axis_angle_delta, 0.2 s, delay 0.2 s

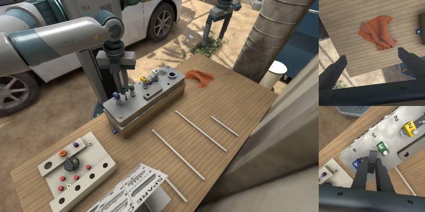R 486 -143 1016, -1 0 -100, 71 70 -1, 17. L 544 448 1039, 0 0 -100, -18 -98 0, 128. Base. Camera 918 -356 1482, -43 43 -79, 70 72 1

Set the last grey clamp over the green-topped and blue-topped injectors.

right position: 0.1 0.1 -2.8; rotation: 0.77 -0.64 0.01 0.5; gripper: 0.0
left position: 0.0 0.0 0.0
base: 0.0 0.0 0.0
